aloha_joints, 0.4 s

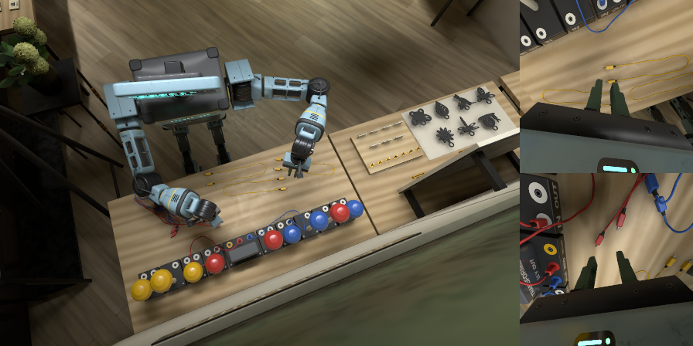R joints 92 1 -55 70 56 -108 117, 559 2 900, -2 5 -100, -88 -48 0, 36. L joints 127 76 -91 113 94 -87 9, 463 391 1004, 17 -8 -98, -48 -88 -1, 16. Torso joints 411. Base. Camera 848 85 2208, -33 13 -94, 24 97 5
[2.217, 1.331, -1.583, 1.973, 1.645, -1.527, 0.151, 0.14, 1.602, 0.022, -0.962, 1.222, 0.980, -1.888, 2.034, 0.33, 0.411, 0.000, 0.000, 0.000]

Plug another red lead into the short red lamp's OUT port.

[2.216, 1.331, -1.584, 1.972, 1.644, -1.527, 0.151, 0.14, 1.473, 0.217, -0.843, 1.411, 1.137, -1.747, 2.324, 0.33, 0.411, 0.000, 0.000, 0.000]
